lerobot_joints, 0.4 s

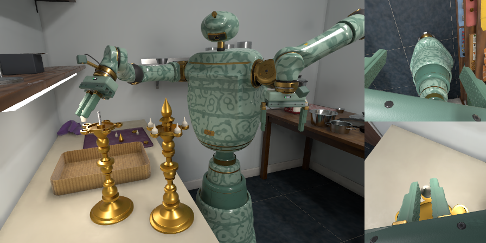R joints 96 10 -72 60 77 -83 -116, 720 -52 368, 69 12 -71, 18 -98 0, 16. L joints 25 124 -21 144 134 -78 94, 257 366 283, -1 0 -100, 57 -82 0, 110. Torso joints 357. Base. Camera 1003 593 523, -71 -64 -28, -66 75 -3
{"right_j1.pos": 95.9, "right_j2.pos": 10.1, "right_j3.pos": -71.8, "right_j4.pos": 60.1, "right_j5.pos": 77.0, "right_j6.pos": -83.4, "right_j7.pos": -116.4, "right_grip.pos": 15, "left_j1.pos": 24.9, "left_j2.pos": 123.8, "left_j3.pos": -20.8, "left_j4.pos": 144.0, "left_j5.pos": 133.7, "left_j6.pos": -77.9, "left_j7.pos": 94.4, "left_grip.pos": 100, "t1.pos": 356.6, "forward.pos": 0.0, "left.pos": 0.0, "turn_left.pos": 0.0}

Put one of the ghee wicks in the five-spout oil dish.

{"right_j1.pos": 94.1, "right_j2.pos": 9.6, "right_j3.pos": -72.6, "right_j4.pos": 59.7, "right_j5.pos": 74.1, "right_j6.pos": -80.8, "right_j7.pos": -116.3, "right_grip.pos": 12, "left_j1.pos": 25.0, "left_j2.pos": 123.8, "left_j3.pos": -20.9, "left_j4.pos": 144.0, "left_j5.pos": 133.7, "left_j6.pos": -77.9, "left_j7.pos": 94.3, "left_grip.pos": 100, "t1.pos": 356.6, "forward.pos": -0.1, "left.pos": 0.1, "turn_left.pos": 0.0}
